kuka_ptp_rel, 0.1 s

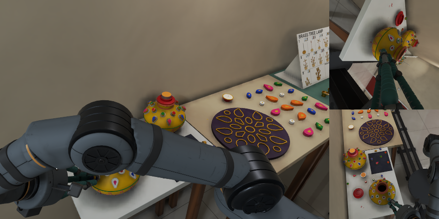R joints -9 -53 58 66 -70 111 -46, 518 243 864, 28 -68 -67, 93 2 36, 14. Torso joints 667. Base. Camera 69 353 1426, 64 -49 -59, -56 -82 7

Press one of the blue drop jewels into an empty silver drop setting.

PTP_REL {A1 0.68, A2 -0.69, A3 0.01, A4 0.51, A5 0.26, A6 -0.77, A7 0.52}
GRIP(0.0)
